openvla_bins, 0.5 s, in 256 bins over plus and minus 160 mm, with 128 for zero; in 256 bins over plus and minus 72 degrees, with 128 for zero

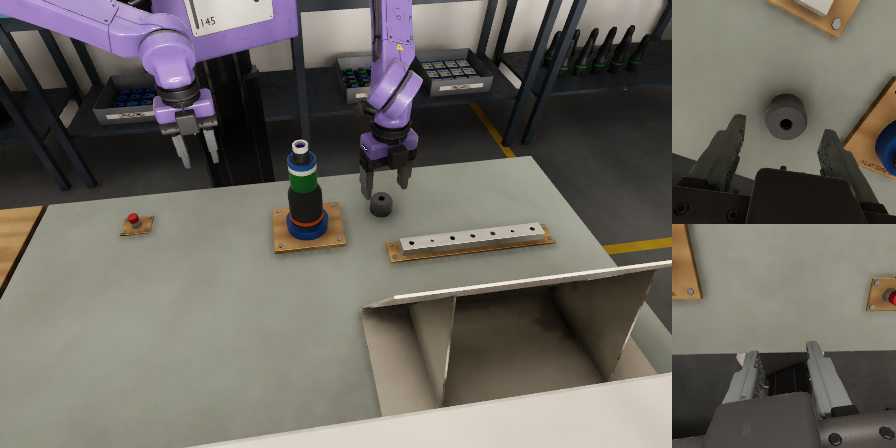R -260 -129 770, 1 69 72, -95 23 -20, 42. L 97 -76 807, 1 68 73, -93 28 -25, 70. Base. Camera 601, -2 -69 -72

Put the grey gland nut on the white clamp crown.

128 128 128 128 128 128 114 128 132 133 128 128 128 190 128 128 128
